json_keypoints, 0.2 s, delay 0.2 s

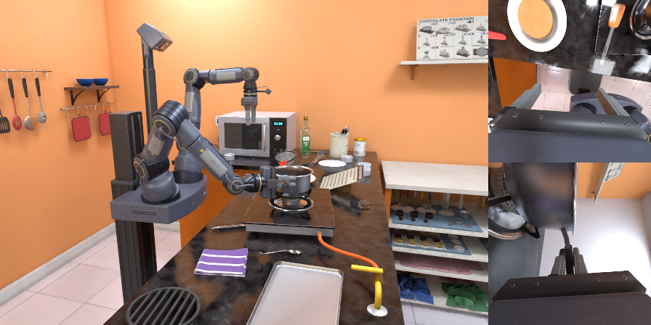R 615 -185 1047, 86 51 -6, -1 13 99, 14. L 362 259 1208, 0 0 -100, 0 -100 0, 110. Base. Camera 747 -1455 1430, -23 94 -24, 97 24 -1
{"right": {"points": [511.7, -246.8, 1054.7, 614.6, -187.5, 1030.7, 614.4, -183.3, 1064.2]}, "left": {"points": [362.3, 259.1, 1328.3, 362.1, 194.1, 1208.3, 362.1, 324.1, 1208.3]}, "base": [0.0, 0.0, 0.000]}

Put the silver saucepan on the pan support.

{"right": {"points": [511.2, -247.1, 1053.2, 614.4, -190.7, 1012.7, 613.8, -181.0, 1076.9]}, "left": {"points": [362.4, 259.5, 1328.8, 362.3, 200.4, 1208.9, 362.3, 318.4, 1208.8]}}
